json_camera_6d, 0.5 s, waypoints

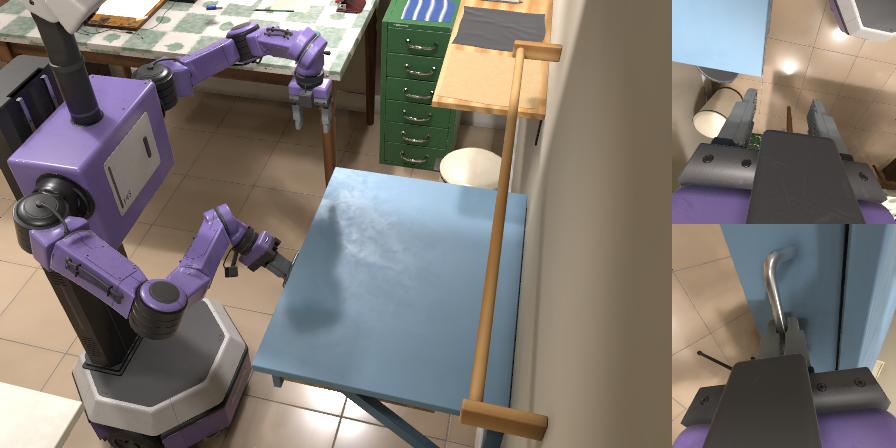R -107 121 1545, 76 59 29, 60 -45 -66, 10. L -57 -247 1600, 3 72 70, -96 -16 21, 61. Base. Camera 1865, -3 -72 -70
{"right": {"position": [-0.107, 0.121, 1.545], "rotation": [0.256, -0.675, 0.692, 0.603, -0.448, -0.660], "gripper": 0.010}, "left": {"position": [-0.057, -0.247, 1.600], "rotation": [-0.260, 0.678, -0.687, -0.965, -0.158, 0.210], "gripper": 0.061}, "base": [0.000, 0.000, 0.000]}

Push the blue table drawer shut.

{"right": {"position": [-0.101, 0.122, 1.544], "rotation": [0.262, -0.675, 0.690, 0.599, -0.447, -0.664], "gripper": 0.007}, "left": {"position": [-0.058, -0.246, 1.600], "rotation": [-0.259, 0.680, -0.686, -0.965, -0.162, 0.205], "gripper": 0.061}, "base": [0.000, 0.000, 0.000]}
